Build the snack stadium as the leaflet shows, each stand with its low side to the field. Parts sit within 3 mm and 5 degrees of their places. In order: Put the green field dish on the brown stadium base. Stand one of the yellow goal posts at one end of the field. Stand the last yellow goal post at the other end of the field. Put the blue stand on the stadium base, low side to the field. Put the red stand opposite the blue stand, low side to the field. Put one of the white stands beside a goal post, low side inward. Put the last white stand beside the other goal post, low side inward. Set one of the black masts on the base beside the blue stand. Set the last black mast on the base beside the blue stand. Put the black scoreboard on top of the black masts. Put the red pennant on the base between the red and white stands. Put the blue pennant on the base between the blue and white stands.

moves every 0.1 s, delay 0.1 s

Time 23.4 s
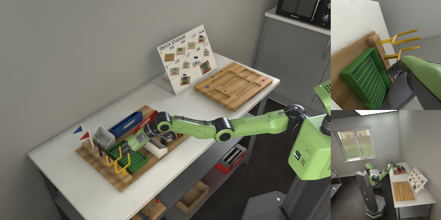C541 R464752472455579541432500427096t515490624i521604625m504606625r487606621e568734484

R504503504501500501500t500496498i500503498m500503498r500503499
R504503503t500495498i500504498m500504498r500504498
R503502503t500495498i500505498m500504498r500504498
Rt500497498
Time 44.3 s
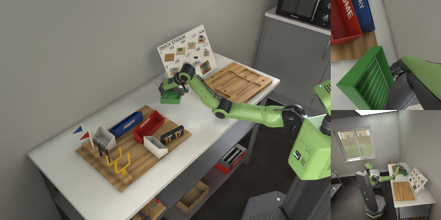C541 R512743564519589541403512519096t515489623i521604624m504602626r487600622e578747536

hold
R500495499e500494500
R500486499e500487500
R500478500e499478500
R500473500e499474500
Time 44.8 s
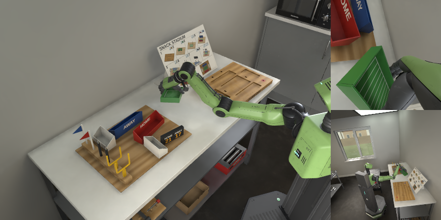C541 R512739564519589541403512519096t515489623i521604624m504602626r487600622e578744536

R500470499t501518503m500496500e499472499
R500471499e499473499
R500474499e499476500
R500481499e501480500
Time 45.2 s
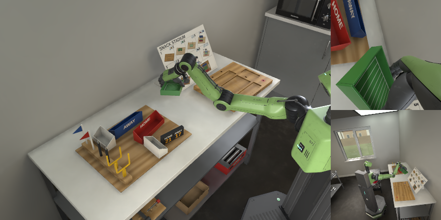C541 R512728564518590540402511519096t515489623i521604624m504602626r487600622e578733536

R500489500
R500497500
hold
hold
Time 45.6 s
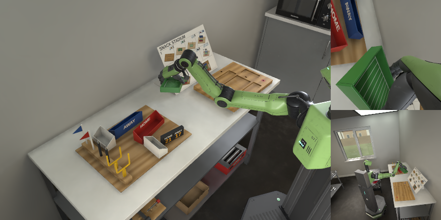C541 R512724564519589541403512519096t515489623i521604624m504602626r487600622e578728536

hold
B500500499
B500500493
B500500483
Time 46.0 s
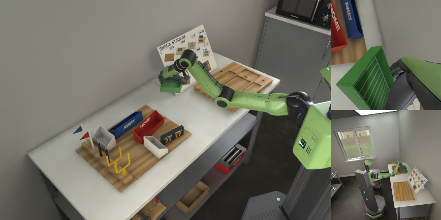C541 R513724564519589541403512519096t515489623i521604624m504602626r487600622e578728536

B500500472
R501499501 B500500462
R501499501t499517503 B500500453
B500500444
